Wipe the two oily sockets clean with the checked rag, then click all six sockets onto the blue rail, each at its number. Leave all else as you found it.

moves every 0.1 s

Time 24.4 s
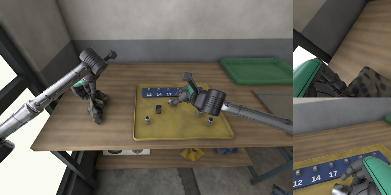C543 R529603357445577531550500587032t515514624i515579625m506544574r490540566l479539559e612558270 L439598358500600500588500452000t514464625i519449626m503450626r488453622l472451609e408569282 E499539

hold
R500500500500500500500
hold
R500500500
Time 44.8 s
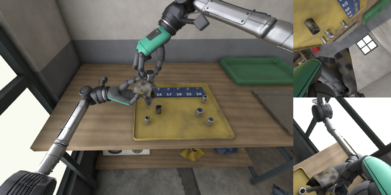C543 R501563346501600500407501464024t515525624i524564626m506564625r490543556l478542551e580526300 L496572349567426497426433505000t513464625i519450626m503451625r488453622l472451609e429594267 E499539

R499501498499475500500 L502497500501504500500
R500501498499487499500 L503497499501502500500
R499501498500495499500
hold
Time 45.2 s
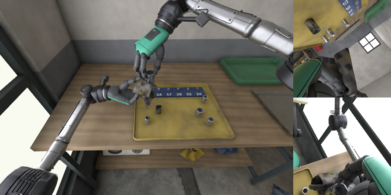C543 R501563346500600499418499443024t516525624i524564626m506564625r490543556l478542551e574527302 L496572349567426494426433507000t513464625i519450626m503451625r488453622l472451609e430592269 E499539

hold
hold
R499502499500508499500e508497497 L502497499500499500500
R499501500500519499500 L503497499500497500500
R500501500500532499500 L504497498500495500500
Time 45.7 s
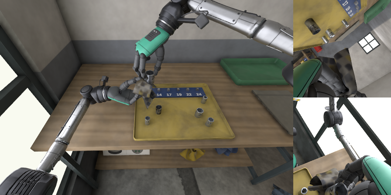C543 R501563346500600500413500450024t516525624i524564625m506564625r490543556l478542551e577526301 L496572349567426494426433506000t513464625i519450626m503451625r488453622l472451609e429593268 E499539

R500501500500543499500e536494485 L504498496500493500500
R500501500500549500500 L503497496500492499500
R499501499500551500500 L501497497500492499500
R498500499500550501500e522477483 L500496497500492500500
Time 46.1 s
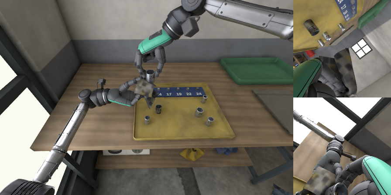C543 R501563346502600499402502519024t515524624i524564625m506564625r490543556l478542551e591522294 L496572348567426502426433498000t513464625i519449626m503451625r488453622l472451609e428596262 E499539

R498500499500549501500 L500497497500492500500
R499500499500549501500 L501497496500492500500
R500501500500549500500 L501498496500492499500
R499501500500550500500e483473501 L501498497500492500500
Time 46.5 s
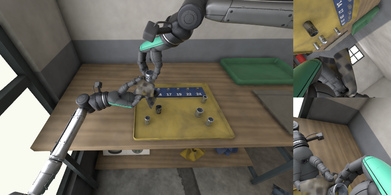C543 R501563346500600498438502578024t514524624i524563625m506564625r490543556l478542551e593512291 L496572348567426510427433489000t513464625i519449626m503451625r488453622l472451609e428599256 E499539

R499501500501552500500 L501498497500491500500
R500500500501552499500 L500498497500491500500
R500500500501552499500e461483511 L500499496500492499500
R500499500501552499500 L501499497500492500500
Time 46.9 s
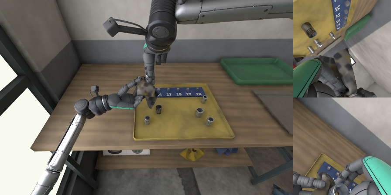C543 R502564346499600498507502600024t513525624i524563625m506564625r490543556l478542551e581503294 L495571347565426518429433481000t513464625i519449626m503451625r488453622l472451609e428601250 E499539

R500499501501552499500e453491511 L501499497500492500500
R500499500501552499500 L501499496500492500500
R500499499501552499500t506528491i498487496e454500508 L501499496500492500500
R500499499501546499500 L501499497500493500500
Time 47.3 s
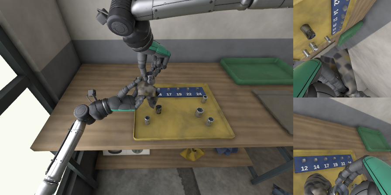C543 R502564346499600499573501569024t512525624i524564625m506565625r490543556l478542551e562502298 L495571346563426526432432472000t513464625i519449626m503451625r488453622l472451609e429603244 E499539

R500499500501537499500 L502498497501494499500
R500499500501513500500 L502498499500498499500
R500499500501486500500 L503498500500503500500
R500499501501465500500e526491494 L503498502500507500500
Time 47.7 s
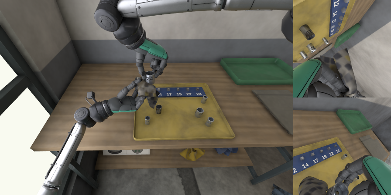C543 R502564346499600499588501548024t514526624i524565626m506565625r490543556l478542551e558503299 L495571346561426528432433470000t513464625i519449626m503451625r488453622l472451609e430603242 E499539

R500499501501454500500 L503498502500508500500
R499499500501450500500 L502498503500508500500
R499498500502449500500e545501489 L502498503501508500500
R499499500502448500500 L502498503501508500500
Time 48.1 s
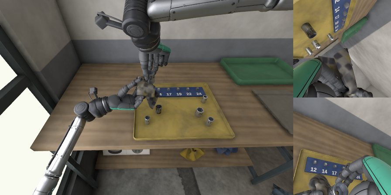C543 R502563347500600499531501595024t515526624i524565626m506565625r490543556l478542551e574502295 L495571346564426520429433479000t513464625i519449626m503451625r488453622l472451609e428602248 E499539

R499499499501448500500 L502498503500508500500
R499499499501449501500e539517489 L502498503500508500500
R499498499501449501500 L501498504500508500500
R500499499501450501500 L501498503500508500500
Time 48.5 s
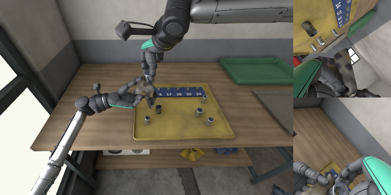C543 R501564346501600499458501591024t515526624i524565626m506565625r490543556l478542551e590508291 L496571347566426512427433487000t513464625i519449626m503451625r488453622l472451609e428599254 E499539

R500499499501451500500e515521498 L502499503500508500500
R500499500500451500500 L502499503500508500500
R499500500500451501500 L502499502500508500500
R499501499500451501500 L502498502500508499500
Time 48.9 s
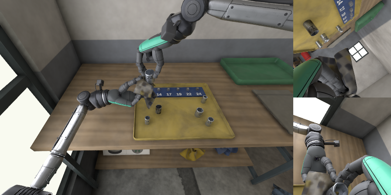C543 R501563346501600499413502549024t515525624i524565626m506565625r490543556l478542551e593518292 L496571348567426505426433495000t513464625i519450626m503451625r488453622l472451609e428597261 E499539

R500501498500450500500e479520516 L503498502500508499500
R499501498500450500500 L503497502500508500500
R498502497500451500500 L503496501500507500500
R498502497500466500500
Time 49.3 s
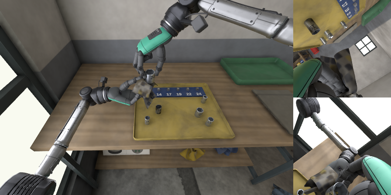C543 R501563346500600500402500480024t517525624i524564626m506563625r490543556l478542551e582525299 L496572349567426498426433504000t513464625i519450626m503451625r488453622l472451609e429594266 E499539

R499502498499490499500e491500503 L502497499501500500500
R500502499499516499500t499528491i498486495m500489496 L503496498501496500500
R500501499500536499500 L503496497500493500500
R500501499500548499500e534486481 L502497496500492500500
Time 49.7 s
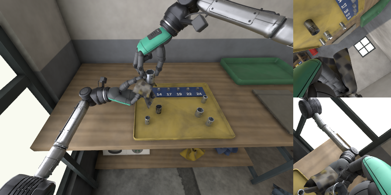C543 R501563346501600499403500477024t518524624i524564626m506563625r490543556l478542551e586524297 L496572349567426499426433502000t513464625i519450626m503451625r488453622l472451609e429595264 E499539

R499501499500551500500 L501497496500492499500
R499501500500551501500 L501497496500492499500
R499501500500550501500e510474487 L501498497500492500500
R499500500500549500500 L501497497500492500500
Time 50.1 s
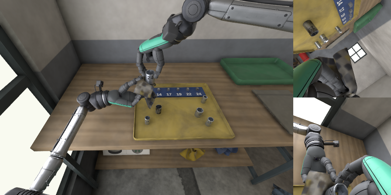C543 R501563346500600499417501555024t514524624i524563625m506564626r490543556l478542551e594515291 L496572348567426508427433492000t513464625i519450626m503451625r488453622l472451609e428598258 E499539

R499501499500549500500 L500497497500492500500
R499502499500550500500e481472501 L500498497500492500500
R500501500500551500500 L501498497501492499500
R500500501501552499500 L501498497500491499500
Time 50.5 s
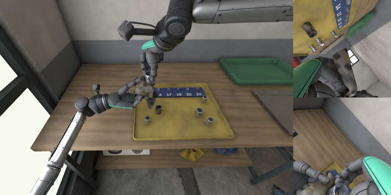C543 R501564346499600498473502596024t512524624i524563625m506564626r490543556l478542551e588505291 L495572348566426515428433484000t513464625i519450626m503451625r488453622l472451609e428600252 E499539

R500500501501552499500t506528491i498488496m499487494e458483511 L501498496500491500500
R500500500501552499500 L501498496500492500500
R501499500501552499500 L501498496500492500500
R501500499500552499500e451497510 L501498497500492500500
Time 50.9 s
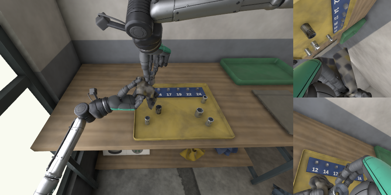C543 R502564346499600499546502589024t513525624i524563625m505564625r490543556l478542551e571500296 L495571346563426523431432475000t513464625i519450626m503451625r488453622l472451609e429602246 E499539

R501499499500552499500t506529491i498487496 L501498497500492500500
R502499500501549499500 L501498497500492499500
R505499502501542499500 L502499497500494499500
R511499505501531499500e483506503
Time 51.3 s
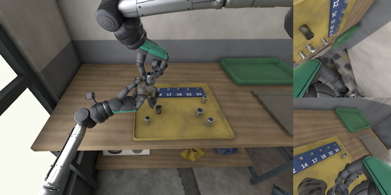C543 R503564347499600499592501540024t515526624i524564626m505565625r490543556l478542551e555503299 L495571346560426530433433468000t513464625i519450626m503451625r488453622l472451609e430603241 E499539

R518499508501517499500e498502501 L502499499500499500500
R521499509500507499500e507500500
R517499508500502499500
R511498505
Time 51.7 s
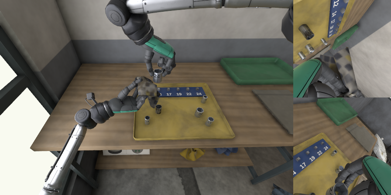C543 R510564350500600500597501525024t516525624i524565626m505564625r490543556l478542551e556503299 L495571345560426530434433467000t513463625i519449626m503451625r488453622l472451609e430604240 E499539

Rt503527491i497485495
hold
hold
hold
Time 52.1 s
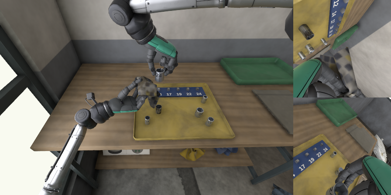C543 R511564350500600500597500525024t516525624i524565626m505564625r490543556l478542551e557503299 L495571346560426530433433467000t513463625i519449626m503451625r488453622l472451609e430604240 E499539

hold
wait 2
R500498500
hold
hold
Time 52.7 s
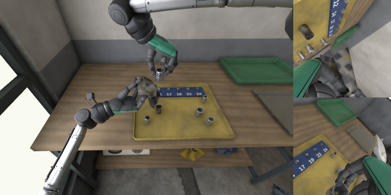C543 R511563351500600500597500525024t516525624i524565626m505564625r490543556l478542551e557503299 L495571346560426530433433467000t513463625i519449626m503451625r488453622l472451609e430604240 E499539

Rt502527491m501487496
R500500499 L499499500
R503504498500498500500 L495499501500498500500
R506510497501495500500 L489499502500497500500
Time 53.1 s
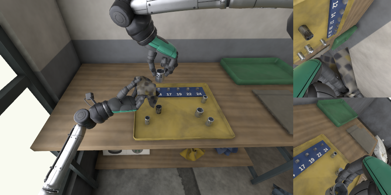C543 R512565350500600500596500527024t516525624i524565626m506565626r490543556l478542551e558503299 L494571346559426531434433466000t513463625i519449626m503451625r488453622l472451609e430604240 E499539

R512520496502490501500 L478500505500495500500
R517530494502485501500 L468500509501492500500
R521536491502482501500 L461500511501490500500
R522539490502481500500e533506495 L457499511500490500500
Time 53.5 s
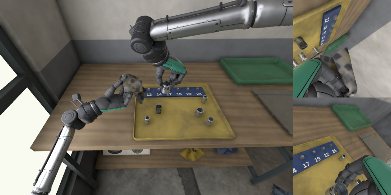C543 R519578347498600503588500548024t516525624i524565626m506565626r490543556l478542551e569505298 L479571350556426538439433458000t513463625i519449626m503451625r488453622l472451609e427603237 E499539

R522540491503481500500e531507494 L458498511500490500500
R522539492503481501500e531509493 L462499510500491500500
R519539492502483501500e527511494 L471500508500493500500
R516538493501486501500t501527491m499486494 L481499505500495500500
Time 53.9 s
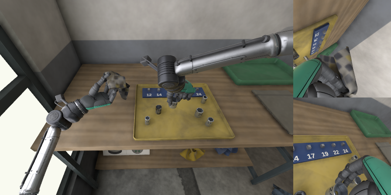C543 R527596344496600505572499569024t516525624i524565626m506565626r490543556l478542551e582510296 L465571354551426544444433452000t514463625i519449626m503451625r488453622l472451609e424603236 E499539

R510537496501491500500 L491499502
R505534498501496500500
R502527500 L499500500
R501520500e501520504
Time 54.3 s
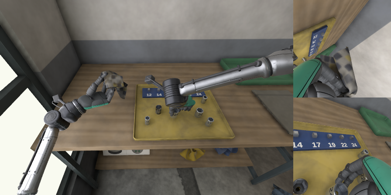C543 R530609343495600506568499574024t515525624i524565626m506565626r490543556l478542551e584517297 L463571355551426545445433451000t514463625i519449626m503451625r488453622l472451609e424603236 E499539

R500512500e503515502
R501507499e501508501
R500501500e501503500
Re501502500
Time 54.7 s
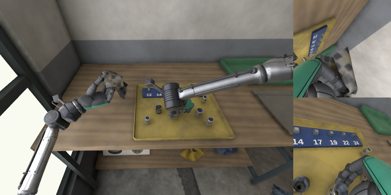C543 R529611344495600506568499574024t515525624i524565626m506564626r490543556l478542551e584521298 L463571355551426545445433451000t514463625i519449626m503451625r488453622l472451609e424602236 E499539

hold
hold
hold
hold
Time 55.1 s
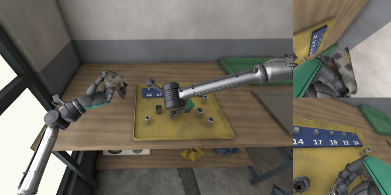C543 R529611343495600506568499574024t515525624i524564626m506564626r490543556l478542551e584521298 L463571355551426545445433451000t514463625i519449626m503451625r488453622l472451609e424603236 E499539

Rt500517496i499491498m500492497
Rt500503500i500498500m500498500
Rt500499500i500501500m500501500
Rt500499500i499502500m500502500
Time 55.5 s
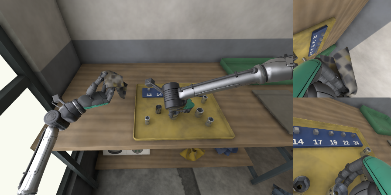C543 R529611343495600506568499574027t515523625i524565626m506565626r490543556l478542551e584521298 L463571355551426545445433451000t514463625i519449626m503451625r488453622l472451609e424603236 E499539

Rt500499499i499502499
Rt500498500i500502500m500502500
Rt500494499i500508499m500508499r500498502l500499502
Rt500491500i500512499m500511499r500499504
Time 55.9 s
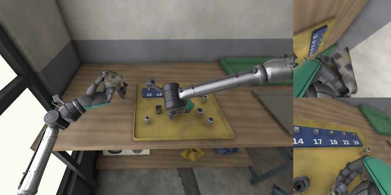C543 R529612343495600506568499574033t515521624i524569626m506569626r490543556l478542551e584521298 L463571355551426545445433451000t514463625i519449626m503451625r488453622l472451609e424603236 E499539

Rt500494500i500509500r500498507l501498506
Rt500498500i500504500l501499503
Rm501501500r500500504
Rr500500502l501499503
Rr500500502
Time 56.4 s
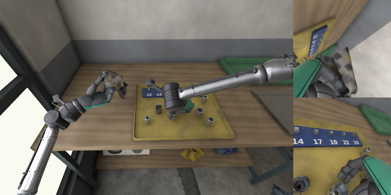C543 R529612343495600506568499574047t515515624i524578625m506578625r490541563l479540556e584521298 L463571355551426545445433451000t514463625i519449626m503451625r488453622l472451609e424603236 E499539

Rr500500502
Rr500500502l500500502
Rr500499501l500500501
R500498500
R500492500
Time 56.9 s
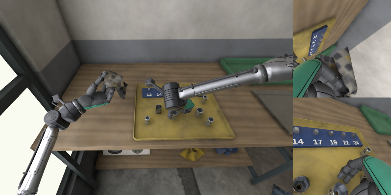C543 R529611343495600506568499574047t515515624i524578625m507578625r490540566l479539560e585521298 L463571355551426545445433451000t514463625i519449626m503451625r488453622l472451609e424603236 E499539

R499484500500499500500
R498477500500497500500
R495475501500494499500e504484495
R490480504499489498500
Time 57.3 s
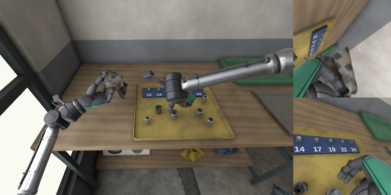C543 R528603344495600506564498577047t515515624i524578625m507578625r490540566l479539560e586517296 L463571355551426545445433451000t514463625i519449626m503451625r488453622l472451609e424603236 E499539

R486489506498485498500 L500499500
R484496507499483498500
R484498507499482498500
R484498507499481498500
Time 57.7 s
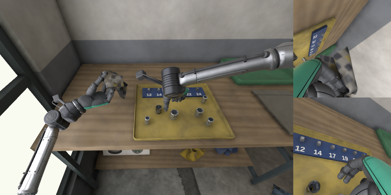C543 R522600346498600503544499590047t515515624i524578625m507578625r490540566l479539560e585515296 L463571355551426545445433451000t514463625i519449626m503451625r488453622l472451609e424603236 E499539

R483499507499482498500e494498502
R481502507499484499500e490499504
R482505507499488499500
R485506506500493499500 L500500500
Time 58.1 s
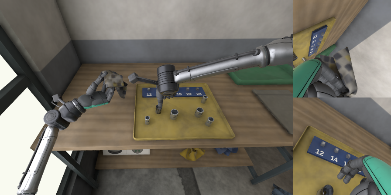C543 R514601350500600500521500598047t515515624i524578625m507578625r490540566l479539560e581514297 L463571355551426545445433451000t514463625i519449626m503451625r488453622l472451609e424602236 E499539

R490505504500496500500
R495503502
hold
hold
R501505500500501500500t500502500i500498500m500498500
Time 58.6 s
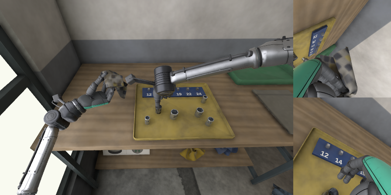C543 R512602350500600500519500598047t515515624i524578625m507578625r490540566l479539560e579516299 L463571355551426545445433451000t514463625i519449626m503451625r488453622l472451609e424603236 E499539

R501511500500502500500t500505500i500495500m500495500
R502518501500502500500
R502520501500502500500t500504500i500495500m500495500
R501515501t500504500i500495500m500495500e494505503
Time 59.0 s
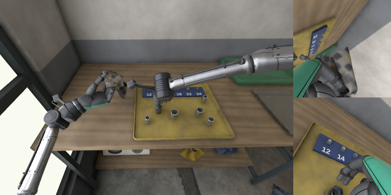C543 R513608351500600500521500598039t515520624i524573625m507573625r490540566l479539560e578520300 L463571355551426545445433451000t514463625i519449626m503451625r488453622l472451609e424603236 E499539

R500508500i500495500m500495500e498502501
Rt500503500i500495500m500495500e500500500
Rt500504500i500495500m500495500
Rt500504500i500495500m500495500
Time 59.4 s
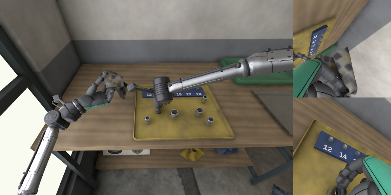C543 R513611351500600500522500598028t515524624i524566625m507566625r490540566l479539560e577520300 L463571355551426545444433451000t514463625i519449626m503451625r488453622l472451609e424603236 E499539

Rt500504500i500495500m500495500
Rt500504500i500495500m500495500
Rt500499500m499500500
Rt500509498i499496499m499496498r500500499l500500499
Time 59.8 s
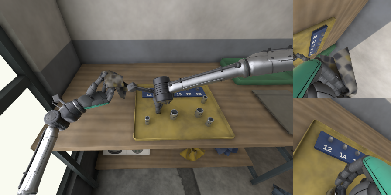C543 R513611351500600500522500598022t515526625i524562626m507563626r490540566l479539560e577520300 L463571355551426545445433451000t514463625i519449626m503451625r488453622l472451609e424603236 E499539

R500498500t501519494i498492497m499492496r500500497l500500498
R500492500t502520494l501500497
R500482500i499491497m500491497r500500497
R500470499501503500500i499490497r500500497l501501497
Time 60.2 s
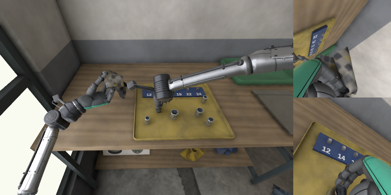C543 R513609351500600500522500598019t515528624i523562626m506562625r490540563l479539557e578519300 L463571355551426545445433451000t514463625i519449626m503451625r488453622l472451609e424603236 E499539

R499462498500507500500t502518495m500490496r500500497e501481495 L501499499e500500500
R499459499500516500500t502521494i498488496m500489495r500500497l500500498e493480497 L505499498500501500500
R498459500499524501500t502524493m500488495r500500497l500500498e485483500 L512500497500502500500
R498461499499530501500t502525492i498487496l500500498e479486502 L523501495500505500500
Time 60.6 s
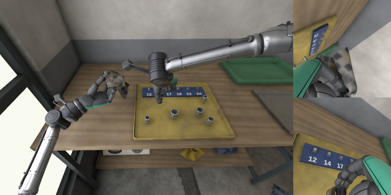C543 R512593351500600501538499593019t515528624i524561626m506562625r490540560l479539554e576511298 L465570354551426544444433452000t514463625i519449626m503451625r488453622l472451609e424603236 E499539

R497460499499533500500i498487495r500501498l500501498e474487503 L534500492500508500500
R498462499499535500500e472489503 L541501489500510500500
R498462499499536500500 L543500489500510500500
R498464499499534500500r499501499l500501499 L542501489500510500500
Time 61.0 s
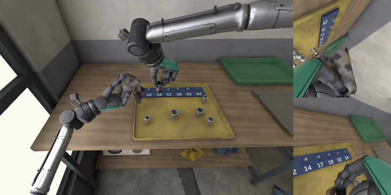C543 R512575351499600501581500559018t515528624i525561625m507562625r490541558l479540552e566506299 L482571350556426537438433460000t514463625i519449626m503451625r488453622l472451609e427603238 E499539

R498466499499531500500 L539500490500509500500
R499474500499524500500 L530500492500507500500
R499483499500516499500t503525491m499488494r500501499l500501499 L520500495500505500500
R499492499500508499500 L510500498
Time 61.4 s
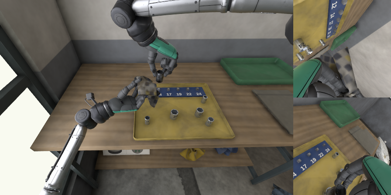C543 R511564351500600500596500527018t515528624i525561625m507562625r490542557l478541551e558505299 L495571346559426530434433466000t513463625i519449626m503451625r488453622l472451609e431604240 E499539

hold
hold
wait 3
R500499500
hold
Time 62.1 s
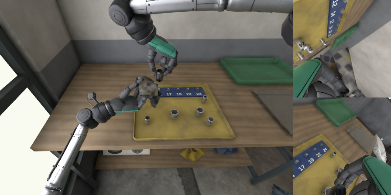C543 R511564351500600500597500525018t515528624i525561625m506562625r490542556l478542551e558505299 L496571346560426530434433467000t513463625i519449626m503451625r488453622l472451609e431604241 E499539

R496499498
R491498496
R486498494e489497499
R483498492e486493497
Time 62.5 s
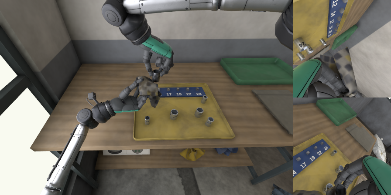C543 R507563349500600500597500525018t515528624i525561625m506562625r490542556l478542551e555504299 L496571346560426530434433467000t513463625i519449626m503451625r488453622l472451609e431604241 E499539

R483498492e486492496
R486498493e488493496
R492498496
Rt504525491i497487495m499488495r500501500
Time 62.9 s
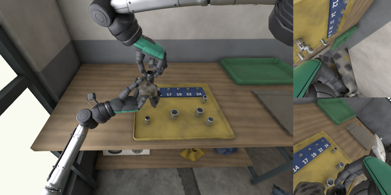C543 R502562347501600501597499525018t515529624i525562625m506562625r490542556l478542551e550502298 L496571346560426530434433467000t513463625i519449626m503451625r488453622l472451609e431604241 E499539

hold
hold
hold
R499501499500499501500
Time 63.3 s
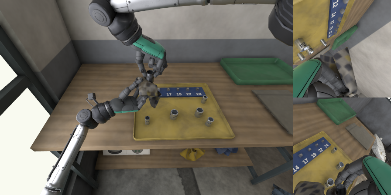C543 R502562347501600501597499525018t516529624i524562625m506562625r490543556l478542551e550502298 L496572346560426530434433467000t513463625i519449626m503451625r488453622l472451609e431604241 E499539

R499501499500492501500 L501498500500502500500
R499501500500483501500 L502498501500503500500
R499500500500470500500 L503498502500505500500
R499500500500459500500e531490494 L503498502500507500500
